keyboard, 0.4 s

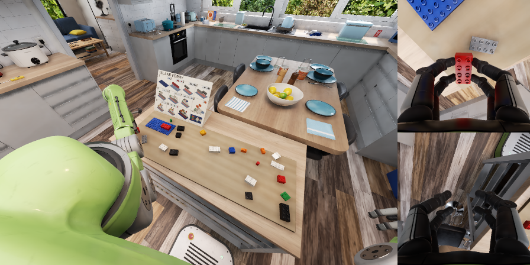R 667 565 72, 0 100 0, -100 0 10, 43, tips 18 -30 147, 18 29 147, -18 29 147, -18 -30 147. L -401 601 551, 0 100 0, 44 0 -90, 25, tips 19 20 146, 18 -21 147, -18 -21 146, -18 20 146. Base. Camera 673, 0 75 66, 100 0 0

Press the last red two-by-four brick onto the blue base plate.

L> d59 r14 w51 e26 x15
